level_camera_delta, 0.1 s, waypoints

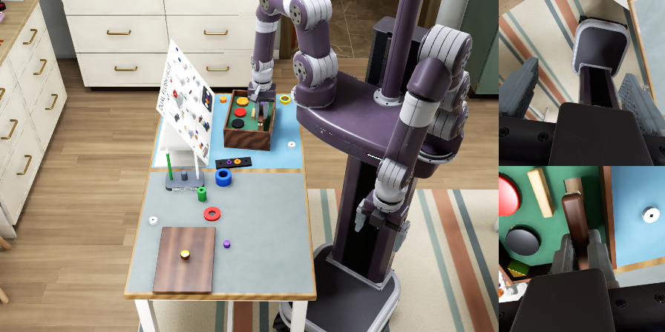R 38 1252 1529, 0 100 -1, 99 0 -13, 17. L 314 1072 835, 0 100 0, -80 0 60, 94. Base. Camera 2190, 0 70 71, 100 0 0

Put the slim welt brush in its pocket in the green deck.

R501521502501500500494 L499501499499500500500 B500500501
